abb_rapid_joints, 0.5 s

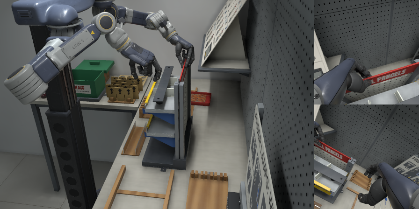R joints 86 84 -62 131 84 -82 46, 375 -247 455, 1 17 -99, 100 0 1, 56, tips 15 11 124, 24 82 125, 6 82 126, -10 40 66, -21 39 59. L joints 44 71 -83 116 43 -70 85, 486 44 381, 7 -45 -89, -100 -8 -4, 0, tips 15 -38 124, 24 -51 125, 7 -52 125, -10 -43 56, -22 -42 51. Torso joints 832. Base. Camera 617 -1228 912, -18 85 -50, 98 18 -4
T_ROB_R: MoveAbsJ [86.1,84.3,-61.9,130.8,84.0,-82.0,46.4], vmax, fine, tool0;
T_ROB_R: g_MoveTo 55.7;
T_ROB_R: Set_thumb [15.3,11.4,124.3];
T_ROB_R: Set_index [23.8,82.3,125.4];
T_ROB_R: Set_middle [6.2,81.9,125.6];
T_ROB_R: Set_ring [-10.1,40.0,66.0];
T_ROB_R: Set_little [-21.2,39.3,59.1];
T_ROB_L: MoveAbsJ [43.8,71.2,-82.9,116.1,43.5,-70.2,84.6], vmax, fine, tool0;
T_ROB_L: g_MoveTo 0.0;
T_ROB_L: Set_thumb [14.7,-38.2,124.1];
T_ROB_L: Set_index [23.5,-50.7,125.5];
T_ROB_L: Set_middle [6.7,-51.9,125.4];
T_ROB_L: Set_ring [-9.9,-42.5,56.0];
T_ROB_L: Set_little [-21.9,-42.0,51.1];
Set_torso [831.9];
Set_base [0.0,0.0,0.0];

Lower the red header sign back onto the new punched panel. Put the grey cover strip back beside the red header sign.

T_ROB_R: MoveAbsJ [86.0,84.2,-62.1,130.7,83.8,-81.9,46.4], vmax, fine, tool0;
T_ROB_R: g_MoveTo 55.5;
T_ROB_R: Set_thumb [15.4,11.3,124.3];
T_ROB_R: Set_index [23.8,82.5,125.5];
T_ROB_R: Set_middle [6.1,82.0,125.5];
T_ROB_R: Set_ring [-10.2,40.2,65.5];
T_ROB_R: Set_little [-21.4,39.4,58.5];
T_ROB_L: MoveAbsJ [44.2,69.8,-84.3,115.9,41.7,-69.2,84.5], vmax, fine, tool0;
T_ROB_L: Set_thumb [23.5,-82.3,96.1];
T_ROB_L: Set_index [15.4,-22.5,107.8];
T_ROB_L: Set_middle [4.4,-30.8,112.1];
T_ROB_L: Set_ring [-10.1,-42.4,56.1];
T_ROB_L: Set_little [-21.6,-42.0,51.0];
Set_base [-0.1,0.0,0.0];
